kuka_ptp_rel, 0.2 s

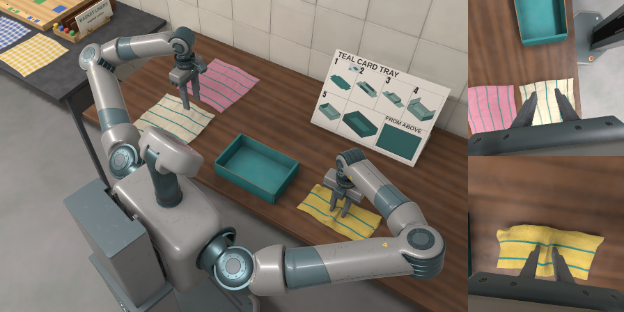R joints 109 46 -110 118 -82 79 -122, 531 -228 14, 0 0 -100, 18 -98 0, 31. L joints 123 70 -92 125 117 -107 -19, 411 377 189, 0 0 -100, -98 -21 1, 46. Torso joints 508. Base. Camera -228 -602 1257, 41 49 -77, 73 -68 -4

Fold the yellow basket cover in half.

R: PTP_REL {A1 -0.01, A2 0.00, A3 0.02, A4 0.04, A5 0.07, A6 0.02, A7 0.04}
R: GRIP(30.3)
